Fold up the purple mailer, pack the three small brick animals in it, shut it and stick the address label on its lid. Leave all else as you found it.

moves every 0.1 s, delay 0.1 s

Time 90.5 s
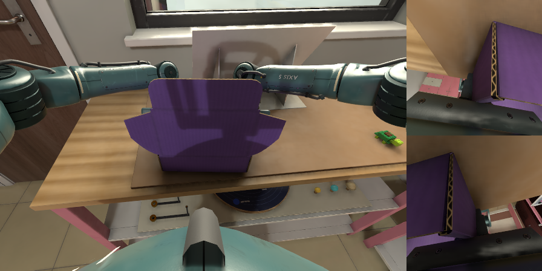C546 R534599323499577436600500499009e587537308 L480600326499577436600500499009e429540309 E500546

R500499501500500500521 L500499501500500500521
R500498501 L500498501
R500496500 L500496500
R500495500 L500495499
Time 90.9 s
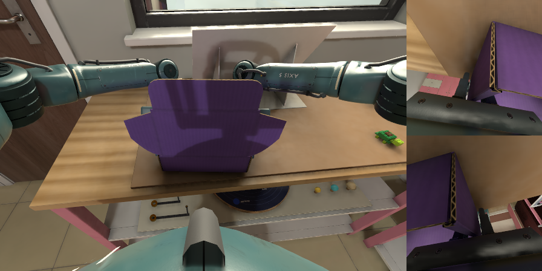C546 R534599323500577437600500499027e587536308 L480600326499578437600500499029e429539308 E500546

R500488503500501500500 L500488502500500500500
R500481507502500500500 L499481506502500500500
R502472512505500500500 L499472510504499500500
R506467515507500500526 L498467515505496500540e499479499
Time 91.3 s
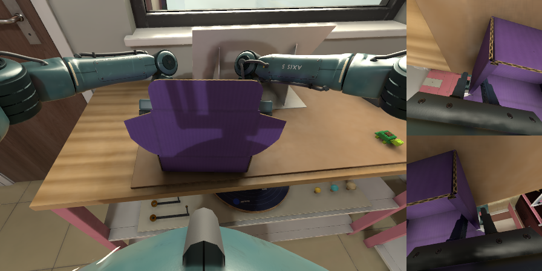C546 R534594325499578437600500499030e587534307 L480595327499578438600500499030e428537308 E500546

R521473514510499501500 L497471521505488501540
R538484510512497502500 L496481527504479502540
R553494508515496502500 L495490534502471502537
R560499507517495502500 L494496539502465502500
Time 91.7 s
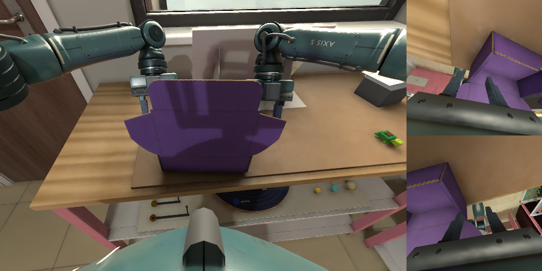C546 R546582331499588452600502501055e595526304 L478582338511583445597501522057e428530308 E500546

R563501507517495503500 L494499540502462502500e497499499
R563501507517495503500 L493499541502461502500
R563501506517495502500 L492499542502462503500
R562500506517495502500e538503456 L492499542502462503500
